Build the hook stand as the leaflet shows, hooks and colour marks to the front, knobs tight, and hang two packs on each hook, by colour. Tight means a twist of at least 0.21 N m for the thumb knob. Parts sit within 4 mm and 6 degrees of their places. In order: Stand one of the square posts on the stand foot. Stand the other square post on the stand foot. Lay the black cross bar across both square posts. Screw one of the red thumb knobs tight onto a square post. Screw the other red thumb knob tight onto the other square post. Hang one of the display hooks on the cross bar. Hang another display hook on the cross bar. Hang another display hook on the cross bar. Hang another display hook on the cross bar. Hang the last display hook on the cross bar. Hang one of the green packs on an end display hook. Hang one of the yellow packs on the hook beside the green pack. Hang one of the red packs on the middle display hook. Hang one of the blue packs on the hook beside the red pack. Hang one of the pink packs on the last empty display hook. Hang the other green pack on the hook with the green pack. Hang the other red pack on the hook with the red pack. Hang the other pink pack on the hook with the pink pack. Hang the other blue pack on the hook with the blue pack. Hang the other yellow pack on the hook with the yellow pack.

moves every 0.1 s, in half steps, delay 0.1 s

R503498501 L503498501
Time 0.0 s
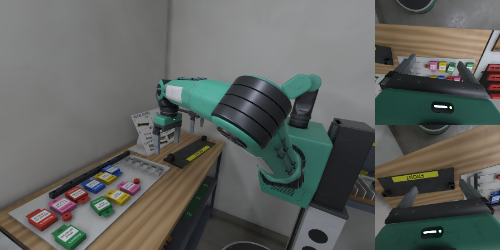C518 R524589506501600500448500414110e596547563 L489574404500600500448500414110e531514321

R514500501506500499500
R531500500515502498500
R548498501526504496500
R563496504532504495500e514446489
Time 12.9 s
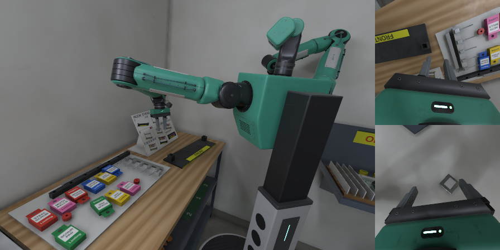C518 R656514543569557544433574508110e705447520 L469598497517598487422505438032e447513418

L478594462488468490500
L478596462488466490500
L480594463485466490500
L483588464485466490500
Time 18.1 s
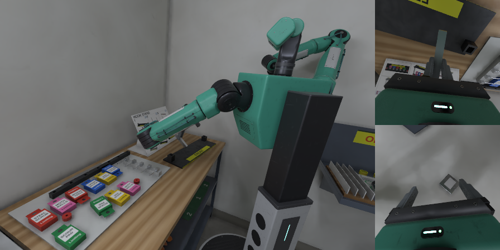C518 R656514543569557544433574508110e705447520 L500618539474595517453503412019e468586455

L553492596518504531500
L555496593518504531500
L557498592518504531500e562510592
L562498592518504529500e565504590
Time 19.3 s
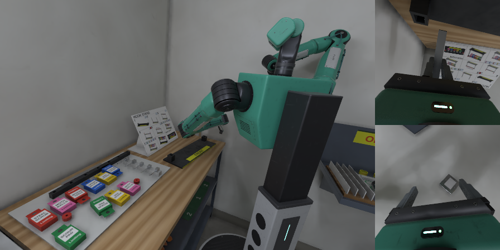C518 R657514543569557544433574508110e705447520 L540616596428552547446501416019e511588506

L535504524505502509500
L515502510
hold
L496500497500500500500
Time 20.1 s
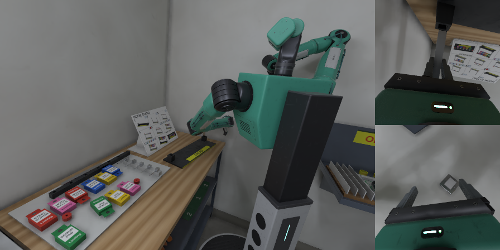C518 R657514543569557544433574508110e705447520 L549616603425543550445500417019e522586512

L499510498
L499508498502502499500
L501508497
L499508498
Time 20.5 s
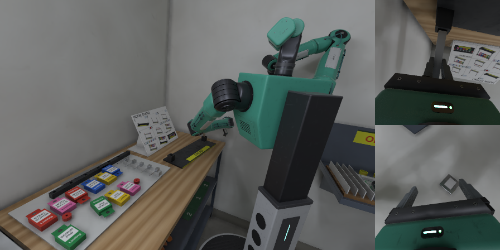C518 R657514543569557544433574508110e705447520 L550619603425543550444500417019e523587511

L499508498
L498508496
L498510496
L499510498
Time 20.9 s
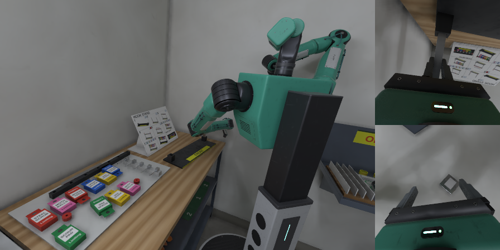C518 R657514543569557544433574508110e705447520 L550621603425543551444501417019e524588511

L499508498
L498508496
L498510496
L498510496
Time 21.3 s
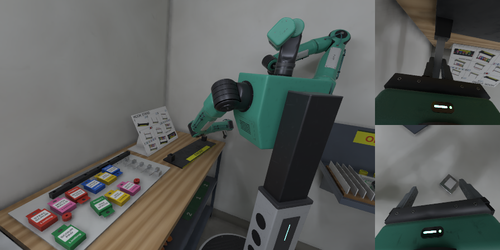C518 R657514543569557544433574508110e705447520 L550624603425543551444500417019e524589510

L499508498
L499508498
L498508496
L498508496
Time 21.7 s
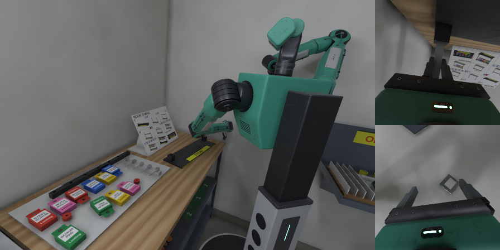C518 R657514543569557544433574508110e705447520 L550627603425543551444500417019e525590510

L497508499
L499508498
L498508496
hold
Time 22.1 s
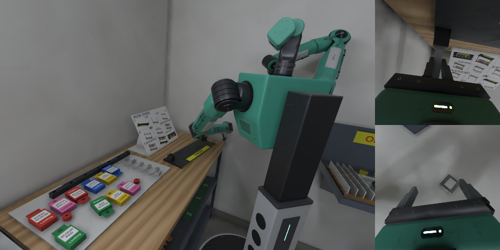C518 R657514543569557544433574508110e705447520 L550629603425543551444500417019e526590509

L496504497
hold
L499498498500500500500
hold
hold
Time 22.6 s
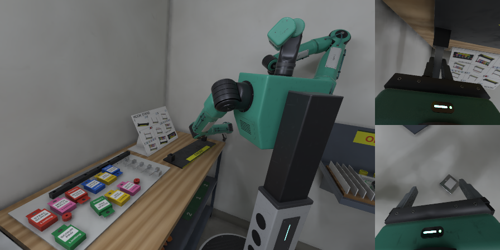C518 R657514543569557544433574508110e705447520 L550629603425543551444500417019e526590509

hold
hold
hold
L496498497500500500513
hold
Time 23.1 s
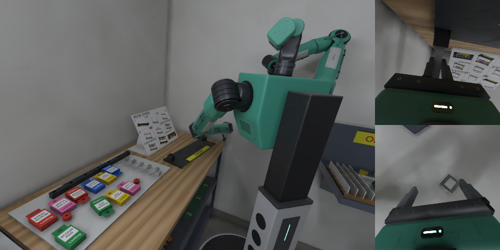C518 R657514543569557544433574508110e705447520 L550629603425543551444500417019e526590509

hold
hold
L503498496
L514494488
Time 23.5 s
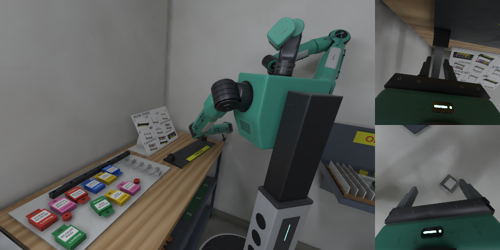C518 R657514543569557544433574508110e705447520 L550629603425543551444500417032e526590509

L526490477
L529488465497500499500
L517492455495502498500
L482500448490506498500
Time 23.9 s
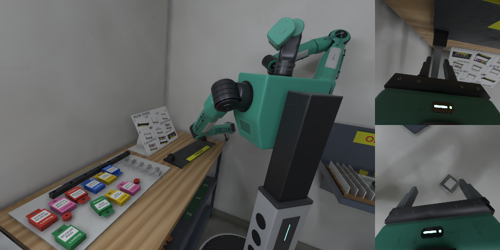C518 R657514543569557544433574508110e705447520 L555627598426544551444499417032e526593507

L448506444486508496500e423510466
L425512438481510494500e403506458
L416512434478512493500e396502448
L414510430478512496500e400498442
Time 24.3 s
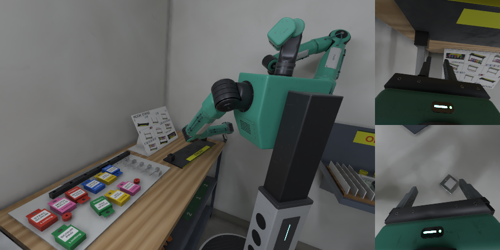C518 R657514543569557544433574508110e705447520 L544629585431552550438492422032e507594497

L415510429478512496500e402490438
L416508431477512494500e406484437
L415506429477512494500e407478434
L414506430477512494500e410472432
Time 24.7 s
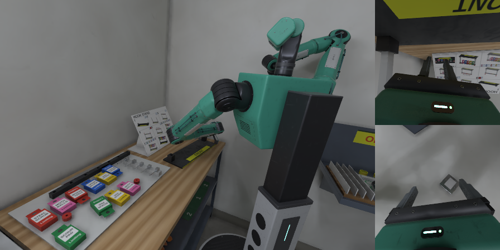C518 R657514543569557544433574508110e705447520 L526631570439564547430483431032e486591482

L414504430479512495500e415464429
L417502428479512495500e420458429
L417500428477512494500e423452427
L418500430477512494500e431446428
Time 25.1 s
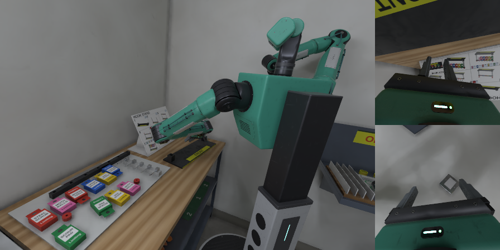C518 R656514543569557544433574508110e705447520 L508632554446574541422476442032e468582466

L416500431477512494500e434438426
L418498430477512494500e440434428
L417496428477512494500
L417494428479512495500
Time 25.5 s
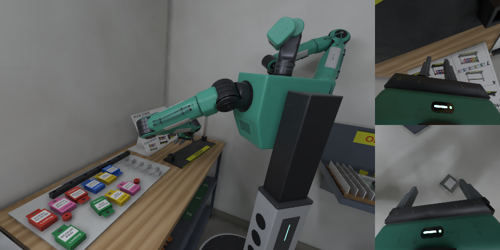C518 R656514543569557544433574508110e705447520 L490633539454583532416470454032e455568449

L417494428479512495497
L419494427477512494500
L420492429477514494500
L418492430478514496500
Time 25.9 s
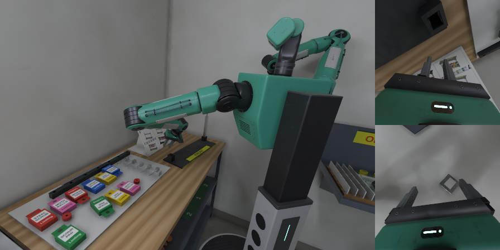C518 R656514543569557544433574508110e705447520 L472632523460589522411468468029e448551433

L417492428478512496500
L419492427478512493500
L419492427478512493500
L419492427478512496500
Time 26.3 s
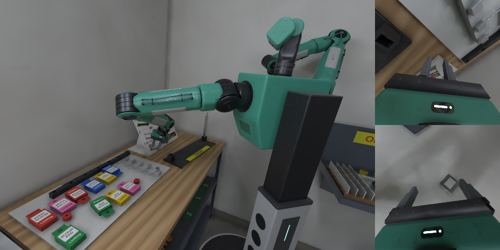C518 R656514543569557544433574508110e705447520 L454631507466594510407469483029e446535420

L419492427478512496500
L418492426478512496500
L419492427479512495500
L418494426479512495500
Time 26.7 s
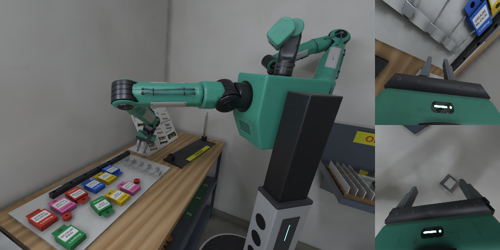C518 R656514543569557544433574508110e705447520 L436630490471596498404471496029e447524413

L418494426479512495500
L419494427479512495500
L418496426478512496500
L418498426478510498500
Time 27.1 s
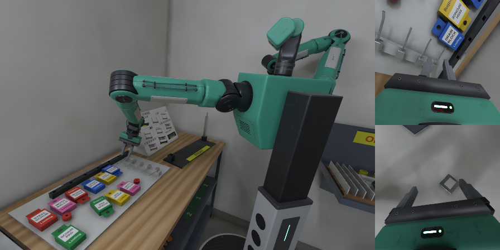C518 R656514543569557544433574508110e705447520 L418629474475596485403476509029e448519410

L418500426479510495500
L419500427479512495500
L419502427480512497500
L420504425480512497500
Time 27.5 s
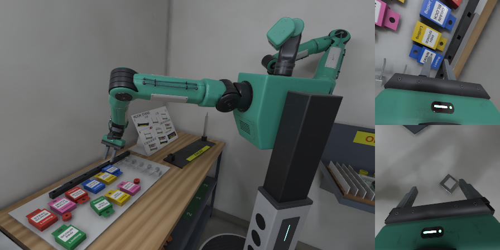C518 R656514543569557544433574508110e705447520 L400630458477593473404482521029e448519410

L420506425480512497500
L420508425482510496500
L421510426482510496500
L421514426480512497500
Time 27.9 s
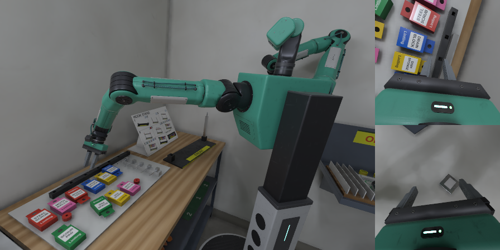C518 R656514543569557544433574508110e705447520 L382632441478590462405490531029e447525413

L422516428483510498500
L425516431483510498500
L431516437484510499500
L450512452488508499500e500556538
